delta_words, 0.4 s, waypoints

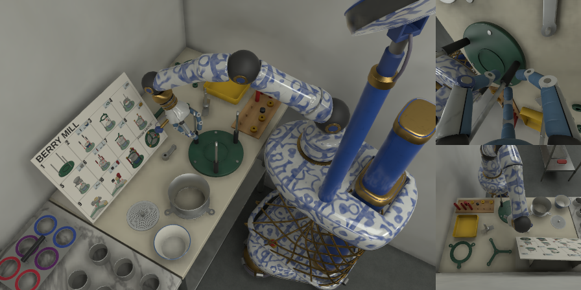R -81 1150 869, 49 86 -14, -18 26 95, 32, tips 0 -24 147, 21 12 147, -21 12 147. Base. Camera 1222, 0 82 58, 100 -1 0

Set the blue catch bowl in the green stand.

R left 6 up 69 away 2 open 50t500474500i524514500m476513500
